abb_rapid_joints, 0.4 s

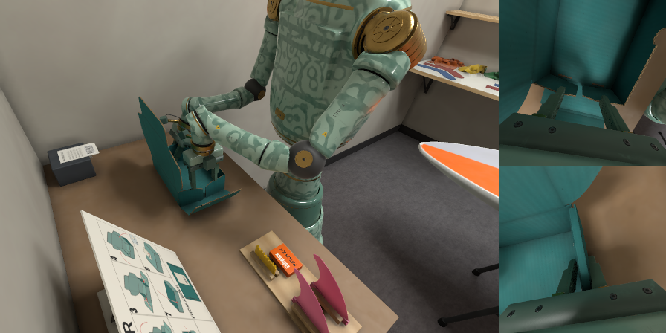R joints 11 6 -18 88 28 -77 27, 486 -164 804, 46 11 -88, 22 -98 -1, 22. L joints 39 12 -56 84 75 -118 16, 427 59 861, 1 0 -100, -97 -24 0, 65. Torso joints 422. Base. Camera 585 665 1422, -36 -69 -62, -91 40 8
T_ROB_R: MoveAbsJ [11.5,6.5,-17.6,87.9,28.0,-77.1,27.1], vmax, fine, tool0;
T_ROB_R: g_MoveTo 22.3;
T_ROB_L: MoveAbsJ [39.4,11.6,-56.3,84.3,75.3,-118.1,16.5], vmax, fine, tool0;
T_ROB_L: g_MoveTo 64.8;
Set_torso [422.4];
Set_base [0.0,0.0,0.0];

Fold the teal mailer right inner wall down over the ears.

T_ROB_R: MoveAbsJ [11.4,6.4,-18.1,87.9,27.1,-76.6,27.0], vmax, fine, tool0;
T_ROB_R: g_MoveTo 8.1;
T_ROB_L: MoveAbsJ [39.2,11.6,-56.4,84.2,74.8,-117.6,16.1], vmax, fine, tool0;
